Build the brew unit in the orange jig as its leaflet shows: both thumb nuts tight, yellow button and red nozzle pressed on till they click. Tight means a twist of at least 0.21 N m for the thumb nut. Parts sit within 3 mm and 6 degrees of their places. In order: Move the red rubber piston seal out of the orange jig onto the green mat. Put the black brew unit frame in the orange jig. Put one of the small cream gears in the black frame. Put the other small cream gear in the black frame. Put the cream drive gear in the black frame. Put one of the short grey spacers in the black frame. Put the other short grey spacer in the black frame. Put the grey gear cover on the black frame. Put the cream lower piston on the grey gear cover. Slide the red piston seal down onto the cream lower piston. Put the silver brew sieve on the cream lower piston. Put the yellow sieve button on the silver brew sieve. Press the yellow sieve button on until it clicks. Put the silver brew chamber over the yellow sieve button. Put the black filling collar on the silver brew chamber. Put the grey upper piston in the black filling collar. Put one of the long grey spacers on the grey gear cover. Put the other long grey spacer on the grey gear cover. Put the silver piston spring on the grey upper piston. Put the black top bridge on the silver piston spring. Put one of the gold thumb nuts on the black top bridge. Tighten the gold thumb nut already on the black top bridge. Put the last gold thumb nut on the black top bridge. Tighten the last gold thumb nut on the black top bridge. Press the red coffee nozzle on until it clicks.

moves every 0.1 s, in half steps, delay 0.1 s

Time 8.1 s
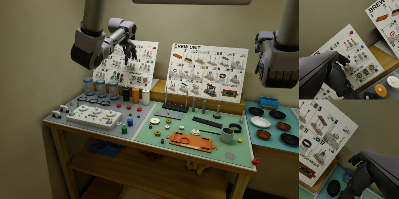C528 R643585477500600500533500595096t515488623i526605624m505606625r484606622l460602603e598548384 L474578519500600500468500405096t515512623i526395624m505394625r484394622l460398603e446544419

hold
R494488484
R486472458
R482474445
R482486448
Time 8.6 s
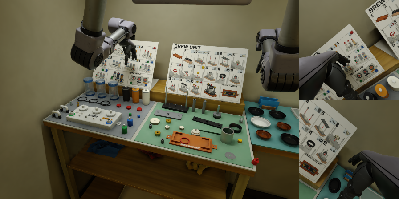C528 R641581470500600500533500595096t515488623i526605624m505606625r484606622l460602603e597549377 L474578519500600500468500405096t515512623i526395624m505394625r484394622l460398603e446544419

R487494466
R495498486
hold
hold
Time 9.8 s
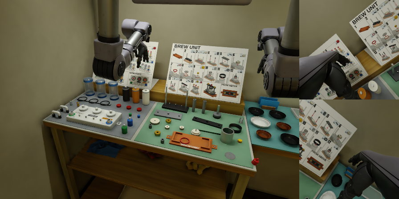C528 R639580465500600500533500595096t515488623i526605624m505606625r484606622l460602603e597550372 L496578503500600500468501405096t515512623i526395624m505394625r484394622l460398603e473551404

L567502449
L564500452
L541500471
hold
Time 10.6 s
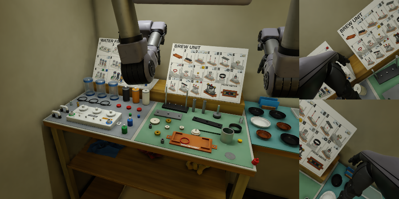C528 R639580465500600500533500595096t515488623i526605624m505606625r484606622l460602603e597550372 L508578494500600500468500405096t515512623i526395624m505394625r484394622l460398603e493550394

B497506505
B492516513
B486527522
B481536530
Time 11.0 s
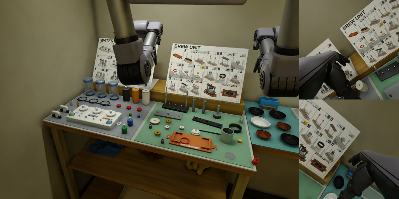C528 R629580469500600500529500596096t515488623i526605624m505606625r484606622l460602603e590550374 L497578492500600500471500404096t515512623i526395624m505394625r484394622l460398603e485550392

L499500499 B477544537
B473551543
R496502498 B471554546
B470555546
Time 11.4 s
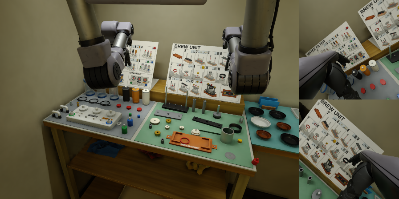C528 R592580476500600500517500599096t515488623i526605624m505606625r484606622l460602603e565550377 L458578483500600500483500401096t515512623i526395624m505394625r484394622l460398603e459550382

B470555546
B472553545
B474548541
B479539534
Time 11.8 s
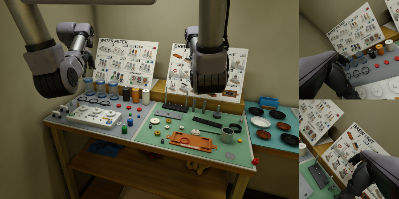C528 R551580479500600500503500600096t515488623i526605624m505606625r484606622l460602603e538550378 L418578468500600500497500400096t515512623i526395624m505394625r484394622l460398603e432550368

B483532527
B489522519
B494511510
hold
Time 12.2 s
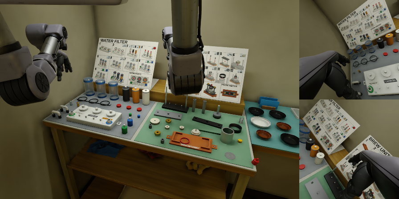C528 R533580479500600500497500600096t515488623i526605624m505606625r484606622l460602603e526550377 L400578459500600500503500400096t515512623i526395624m505394625r484394622l460398603e421550360

hold
hold
hold
hold
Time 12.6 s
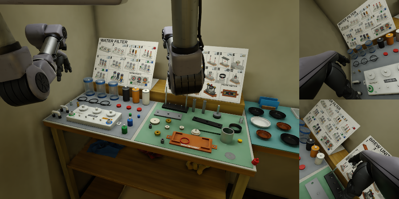C528 R534580479500600500497500600096t515488623i526605624m505606625r484606622l460602603e527550377 L402578460500600500503500400096t515512623i526395624m505394625r484394622l460398603e422550361

hold
R500504500 L500504500
R500516500e500516500 L500516500e500516500
R500526500e500528500 L500526500e500528500
R499522499e500526500 L500522500e501526501
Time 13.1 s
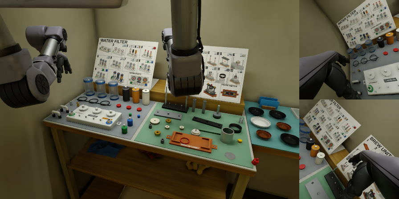C528 R534584479500600500497500600096t515488623i526605624m505606625r484606622l460602603e527553376 L401582460500600500503500400096t515512623i526395624m505394625r484394622l460398603e422553361

hold
L500502500
R501500501
hold
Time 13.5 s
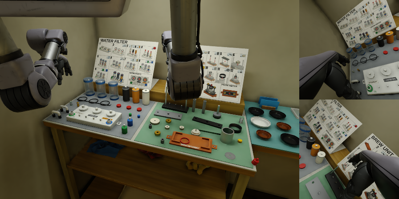C528 R534585479500600500497500600096t515488623i526605624m505606625r484606622l460602603e527554377 L401583460500600500503500400096t515512623i526395624m505394625r484394622l460398603e422554361

L500500500
hold
Rm500491500r500498500
Rm500470494r502475500l502490504
Rm500448474r505445484l508461504
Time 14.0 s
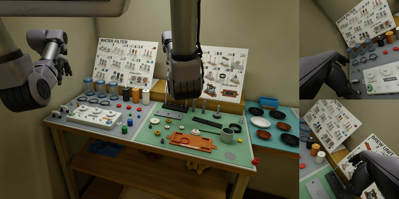C528 R534585479500600500497500600096t515488623i526605624m505592624r485598623l461599605e527554377 L401583460500600500503500400096t515512623i526395624m505394625r484394622l460398603e422554361

Ri500499500m500451454r504443458l512440482
Rm500472459r502465447l509451455
Rm500492477r500489467l504479458
Rr500498489
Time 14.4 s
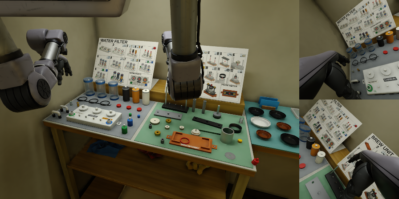C528 R534585479500600500497500600071t515488623i526604625m505544576r489540571l473536568e527554377 L401583460500600500503500400096t515512623i526395624m505394625r484394622l460398603e422554361

Rm500500498r500500495l500500494
R500504494t500502500i499494501l500500496
R502514479500504497500t500505501i499490501
R506528459500506497500t500508501i499489501
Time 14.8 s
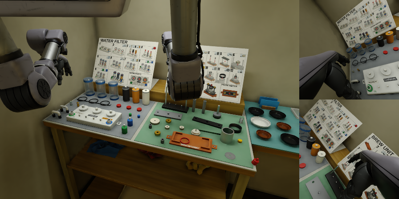C528 R534586477501600500498500600065t515490623i525598625m505544575r489540566l473537560e527555374 L401583460500600500503500400096t515512623i526395624m505394625r484394622l460398603e422554361

R510544437499510496500t500509501i499490498
R514552424500512494500t500510500i499490493
R512558416500512494500t500510496i499490489
R513560414500514494500t500511490i500496493
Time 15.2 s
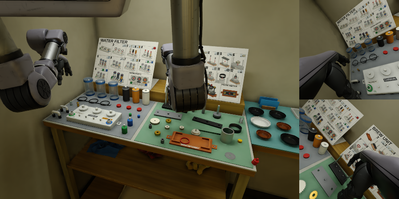C528 R537597461504600500506500600045t515504624i524583618m505544575r489540566l473537560e526555357 L401583460500600500503500400096t515512623i526395624m505394625r484394622l460398603e422554361

R513560414499514493500t500510487i500496493
R513560414500514492500t500504493
R513560414500514492500t500503496i500498498
R513558414499512493500t500504500i500496499m500500499l500500499
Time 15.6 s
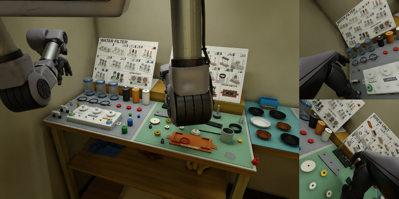C528 R540610443510600499517499598034t515513612i524579612m505544575r489540566l473537560e523552339 L401583460500600500503500400096t515512623i526395624m505394625r484394622l460398603e422554361

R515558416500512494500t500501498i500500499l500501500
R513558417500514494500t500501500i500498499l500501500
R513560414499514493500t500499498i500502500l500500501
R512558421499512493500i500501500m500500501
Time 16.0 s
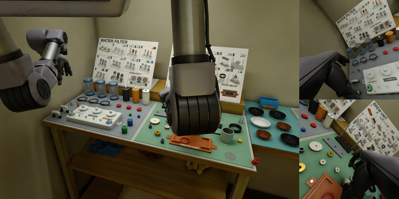C528 R544622424514599497527499596031t516515611i524577611m505544574r489540566l473538560e522547326 L401583460500600500503500400096t515512623i526395624m505394625r484394622l460398603e422554361

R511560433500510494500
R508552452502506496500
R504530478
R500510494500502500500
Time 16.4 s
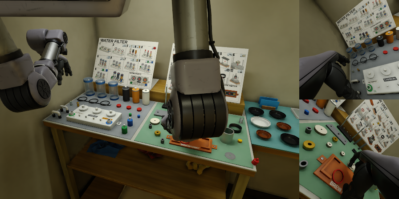C528 R545633413518598497532497595032t516514610i524578611m505544575r489540566l473538560e523545322 L401583460500600500503500400096t515512623i526395624m505394625r484394622l460398603e422554361

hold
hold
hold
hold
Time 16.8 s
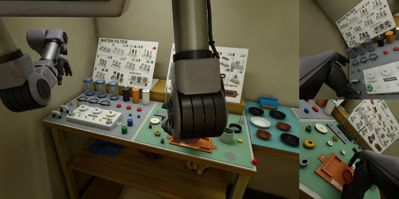C528 R545633413517598497532497595032t516514610i524578611m505544575r489540566l473538560e522545322 L401583460500600500503500400096t515512623i526395624m505394625r484394622l460398603e422554361

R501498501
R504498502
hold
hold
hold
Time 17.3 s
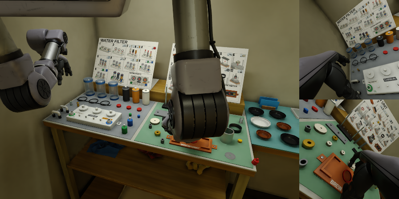C528 R546633413517598497532497595032t516514610i524578611m505544575r489540566l473538560e523545322 L401583460500600500503500400096t515512623i526395624m505394625r484394622l460398603e422554361

R507474496
R519448494
R532436490
R537438487
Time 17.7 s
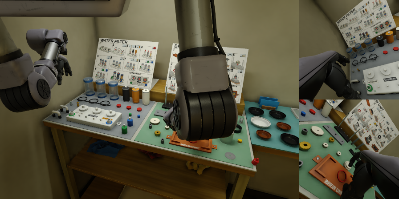C528 R550623412517598497532497595032t516514610i524578611m505544575r489540566l473538560e527542318 L401583460500600500503500400096t515512623i526395624m505394625r484394622l460398603e422554361

R534458487
R524482491
R511494498
hold
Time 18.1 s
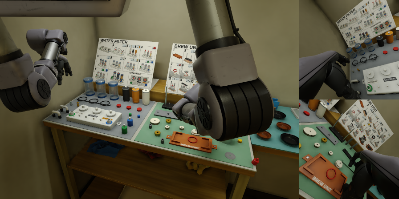C528 R555617410517598497532497595032t516514610i524578611m505544575r489540566l473538560e535538314 L401583460500600500503500400096t515512623i526395624m505394625r484394622l460398603e422554361

hold
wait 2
R501502499
hold
hold
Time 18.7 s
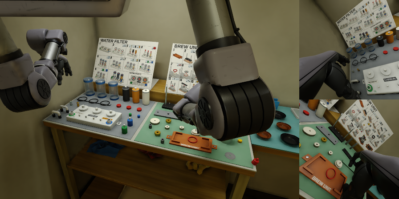C528 R555618410517598497532497595032t516514610i524578611m505544575r489540566l473538560e535538314 L401583460500600500503500400096t515512623i526395624m505394625r484394622l460398603e422554361

hold
R500518508500484500500
R498536518500470500500
R499542523500466500500
R498544524500466500500
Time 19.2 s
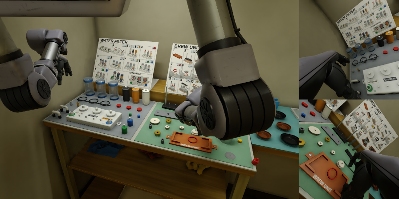C528 R555623413518598499518498598032t516514610i524578611m505544575r489540566l473538560e537540318 L401583460500600500503500400096t515512623i526395624m505394625r484394622l460398603e422554361

R499544520500472500500
R499544514501478501500
R501526507501488501500
hold
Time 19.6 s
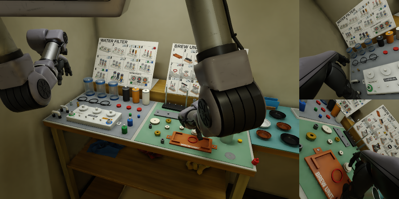C528 R555632417517598503499497600032t516514610i524578611m505544575r489540566l473538560e537543324 L401583460500600500503500400096t515512623i526395624m505394625r484394622l460398603e422554361

R500500500
hold
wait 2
R486516494
R474532489
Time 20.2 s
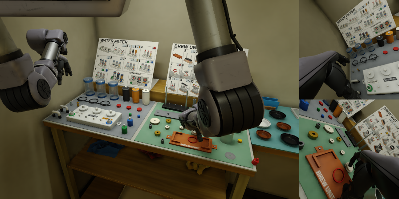C528 R555633417517598503498497600032t516514610i524578611m505544575r489540566l473538560e536544324 L401583460500600500503500400096t515512623i526395624m505394625r484394622l460398603e422554361

R479536492
R493530498
R500520500
hold
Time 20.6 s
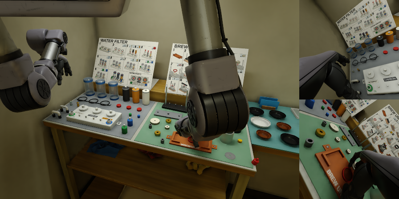C528 R551640416517598503498497600032t515514609i524578611m505544575r489540566l473538560e532546326 L402583460500600500503500400096t515512623i526395624m505394625r484394622l460398603e422554361

R500508497
Rt500504499i500497499
Rt500505499i499495499
Rt500505500
Rt501502500i500498500m500500499l500500499
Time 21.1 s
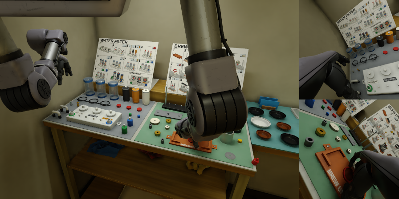C528 R551640416517598503498497600026t515518608i523575609m505544575r489540566l473538560e532546326 L401583460500600500503500400096t515512623i526395624m505394625r484394622l460398603e422554361

Rt501501500i500499500m500500497r500501498l500500498
Rl500500497
Rt500501501m500500497r500500498
hold
hold
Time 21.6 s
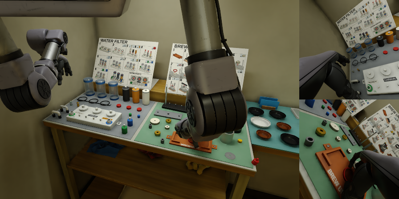C528 R551640415517598503498497600024t515520608i523574609m505544571r489540563l473538557e532546326 L401583460500600500503500400096t515512623i526395624m505394625r484394622l460398603e422554361

R499494499
R500486500499498499500
R501478507500494500500t501501500i500498501r500500499
R504474516500486500500i500498500
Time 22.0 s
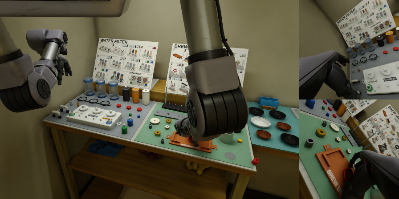C528 R551638416517598503496497600024t515520609i523573609m505544570r489540563l473538557e533545325 L401583460500600500503500400096t515512623i526395624m505394625r484394622l460398603e422554361

R505476526500476500500
R504476537500468500500t500502500
R504476543500464500500i500499500
R502476544500462500500
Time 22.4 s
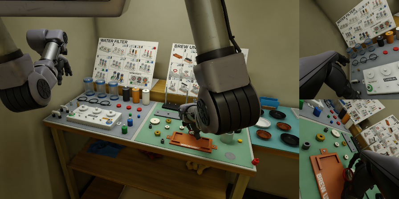C528 R552633423516598507475497597022t516521609i523572609m505544570r489540562l473538557e540544328 L401583460500600500503500400096t515512623i526395624m505394625r484394622l460398603e422554361

R502480544500462500500
R503484541499462501500r500500501
R504488543499462501500m500500501
R504492543500462500500
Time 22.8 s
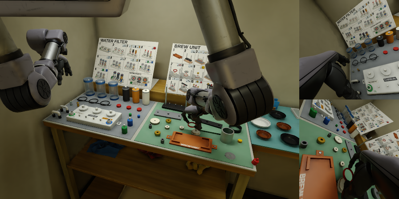C528 R552629433514598511448498585021t516522609i523572609m505544571r489540563l473538557e550544337 L401583460500600500503500400096t515512623i526395624m505394625r484394622l460398603e422554361

R504498543501464501500r500500501l500500501
R505502541500464503500m500500501
R505506541499464501500
R504510543500462500500m500500501r500500501
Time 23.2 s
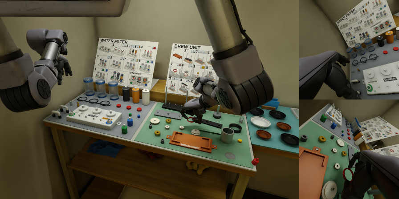C528 R553629442510598515427497568021t516522609i523572609m505544572r489540564l473538558e555545349 L401583460500600500503500400096t515512623i526395624m505394625r484394622l460398603e422554361

R504518543500462500500
R505526541500466500500
R503542533499472501500l500500501
R501554521499482501500
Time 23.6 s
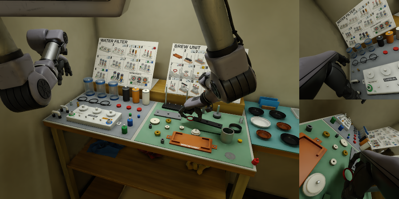C528 R554636451505598517412497547021t516522609i523572609m505544572r489540565l473538558e554547367 L401583460500600500503500400096t515512623i526395624m505394625r484394622l460398603e422554361

R500542508500490500500
R500524503
R501510499499500499500
R501506499m500500501
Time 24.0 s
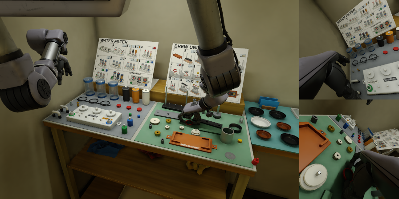C528 R554642452504598517410496543021t516522609i523572609m505544572r489540565l473538559e551548375 L401583460500600500503500400096t515512623i526395624m505394625r484394622l460398603e422554361

Rt500498500i500502501
Rt500495502i501505502m500500501r500500501
Rt500492502i501507502m500500501l500500501
Ri501507502r500500501
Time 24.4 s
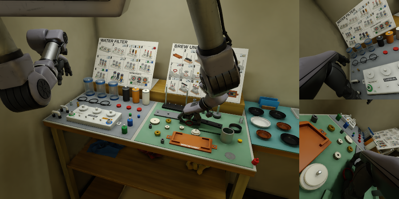C528 R554642452505598517410497543025t516519609i523575610m505544574r489540565l473538559e551548375 L401583460500600500503500400096t515512623i526395624m505394625r484394622l460398603e422554361

Rt499493502i500506502
Rt499494502
Ri500505502
Rt499494501
hold
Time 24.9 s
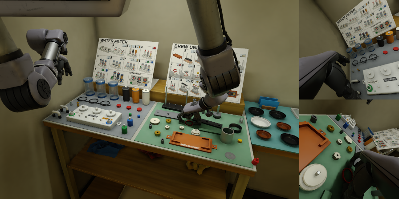C528 R554642452505598517410497543031t515515610i524578611m505544574r489540566l473538560e551548375 L401583460500600500503500400096t515512623i526395624m505394625r484394622l460398603e422554361

hold
Rt500496501i500504501
hold
R500502497
R500490497i500504501
R500472497t500497501
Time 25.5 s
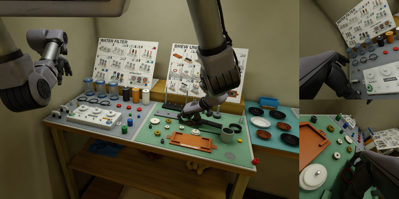C528 R554641452505599516410497543037t515511611i524582612m505544574r489540566l473538560e551548374 L401583460500600500503500400096t515512623i526395624m505394625r484394622l460398603e422554361

R501456501t500502500i500499500
R501452501i500497499
R499468501t501503499
Rt500502499
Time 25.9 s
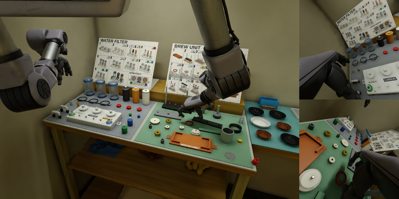C528 R554632452505598517410497543034t515513611i524580612m505544574r489540566l473538560e555547368 L401583460500600500503500400096t515512623i526395624m505394625r484394622l460398603e422554361

Ri500499500
hold
hold
Rt500498504i500503505m500500505
Rt500492511i501512512m500505523
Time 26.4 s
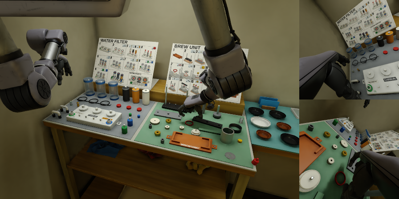C528 R554632452505598517410497543033t515514611i524580613m505543575r489540566l473538560e555547368 L401583460500600500503500400096t515512623i526395624m505394625r484394622l460398603e422554361

Rt500482513i502520512m500528543
Rt500479508i501518507m500551542
Rt500484502i501509502m500553524
Ri500505499m500532505
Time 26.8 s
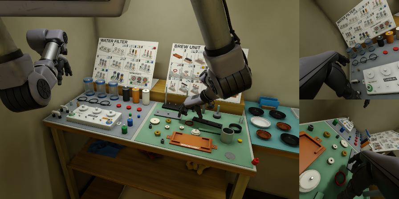C528 R554632452505598517410497543091t515491624i526603625m505591625r489540566l473538560e555547368 L401583460500600500503500400096t515512623i526395624m505394625r484394622l460398603e422554361

Rt500497499m500516500
Rm500506500
hold
hold
